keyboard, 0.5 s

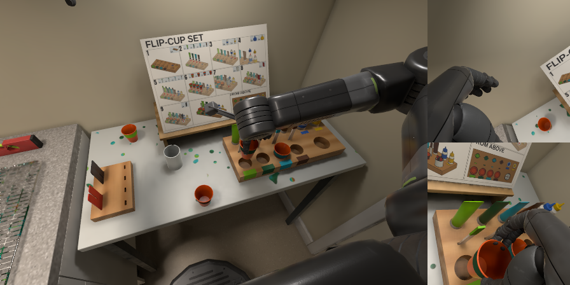R 109 458 374, 0 100 0, 43 0 90, 45, tips 15 14 124, 24 74 126, 6 74 125, -10 42 56, -22 42 51. L -260 102 455, 0 100 0, 29 0 -96, 96, tips 15 12 123, 21 -106 124, 4 -106 125, -13 -107 122, -28 -104 102. Base. Head -17 50. Camera 615, 0 77 63, 100 0 0

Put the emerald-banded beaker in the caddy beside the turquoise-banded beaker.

R> d56 f39 w21 x14 L> d1
